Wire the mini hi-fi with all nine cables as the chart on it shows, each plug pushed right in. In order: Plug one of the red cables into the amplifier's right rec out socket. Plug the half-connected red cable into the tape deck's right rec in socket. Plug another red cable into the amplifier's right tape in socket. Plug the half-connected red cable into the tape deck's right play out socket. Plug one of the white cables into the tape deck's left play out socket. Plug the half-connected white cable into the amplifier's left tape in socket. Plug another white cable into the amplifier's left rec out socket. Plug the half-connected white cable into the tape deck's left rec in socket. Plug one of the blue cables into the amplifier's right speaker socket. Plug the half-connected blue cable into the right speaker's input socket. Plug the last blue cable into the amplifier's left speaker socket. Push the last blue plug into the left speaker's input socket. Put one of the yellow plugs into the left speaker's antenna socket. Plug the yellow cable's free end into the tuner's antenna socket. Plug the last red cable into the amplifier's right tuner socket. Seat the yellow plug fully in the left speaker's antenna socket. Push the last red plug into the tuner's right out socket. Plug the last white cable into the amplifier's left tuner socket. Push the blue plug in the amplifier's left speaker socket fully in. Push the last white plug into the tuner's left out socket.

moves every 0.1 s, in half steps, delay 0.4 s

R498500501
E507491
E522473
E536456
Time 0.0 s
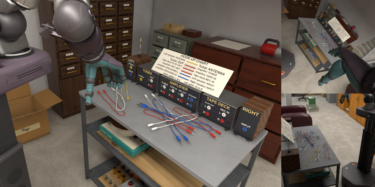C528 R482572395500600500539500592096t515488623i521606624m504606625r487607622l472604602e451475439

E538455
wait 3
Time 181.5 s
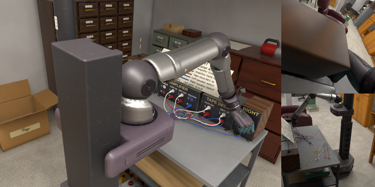C528 R643663482516598511558500419002t516534606i519557608m507546562r490544556l478542551e575550452

R465496464511472486500m500499507r500499503l500499503
R465496467512474487500i500499500m500500505r500501504l500500502
R474496475i500499500l501500502
Rr500500503
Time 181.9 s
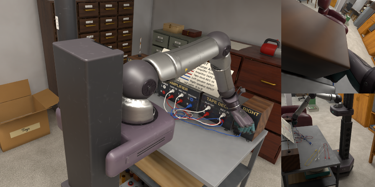C528 R643663482516598512559500419011t516528606i518564608m507544566r490542558l478540552e575549452

Rr500500502l500500502
Rm500500501l500500502
Rr500499501
Rr500499501l501500502
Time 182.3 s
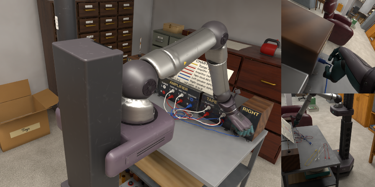C528 R638662478521596519568500427009t517530606i518564608m507543573r490541563l478539556e570540454

Rr500499501
hold
hold
R500500497
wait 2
R496488493t500497500i500503500
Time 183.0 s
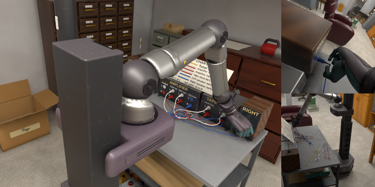C528 R638663478520596520569500428009t517530606i518564608m507543574r490540566l479539560e570540454

R491476489500498497500
R482454478500490494500
R477440467500480492500
R476436461501472487500
R478444460501464484500e432444534
R479450458501462484500
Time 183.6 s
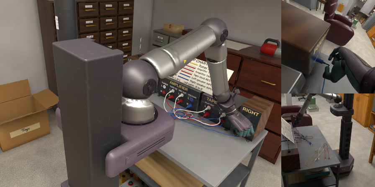C528 R637661477521596520569500428013t517527606i518567608m507543574r490540566l479539560e570538453

R478458457501460484500
R481464457502458486500e514458456
R483472457504456484500e556462410
R486474462507452484500e580466375
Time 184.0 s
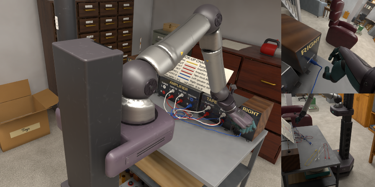C528 R634651471525594524580494440013t517527606i518567608m507543574r490540566l479539560e563528455

R485476461508442483500e595478342
R483478457508430483500e596488318
R482486450507422484500
R480498445503418489500
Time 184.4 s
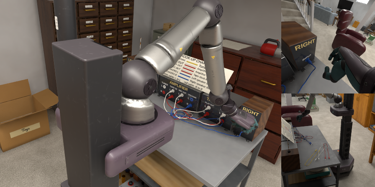C528 R632646465526592529589488456013t517527606i518567608m507543574r490540566l479539560e561521452

R477516443496418493500
R477532440487418496500
R480544440482424496500
R480550442480428495500
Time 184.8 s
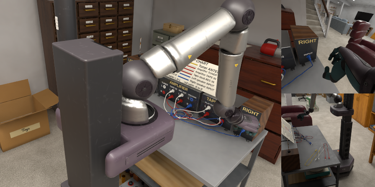C528 R630643458521589541598480493013t517527606i518567608m507543574r490540566l479539560e575518427

R485550449480440495500
R485546458483450495500
R488538469487464493500
R491528480493476496500
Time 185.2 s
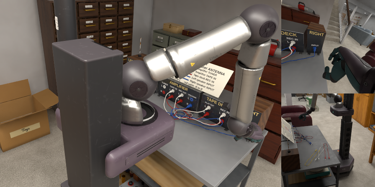C528 R626648449505591541591479536013t517527606i518567608m507543574r490540566l479539560e582522407

R496516490496486499500
R497508494
hold
hold
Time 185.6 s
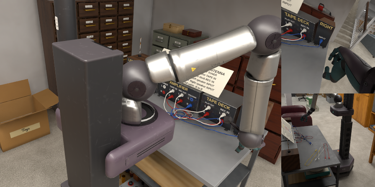C528 R624655442498594533578480560013t517527606i518567608m507543574r490540566l479539560e585527400

hold
hold
hold
R499498501
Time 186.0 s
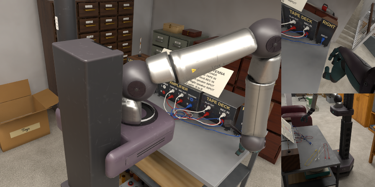C528 R623657441497595532575481563013t517527606i518567608m507543574r490540566l479539560e586529399

R497498503
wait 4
B500504500
B500511500
B500520500
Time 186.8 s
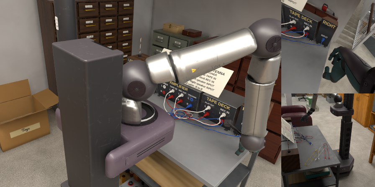C528 R623657442497595532575481563013t517527606i518567608m507543574r490540566l479539560e586529399

B500528500
B500536500
B500544500
B500551500
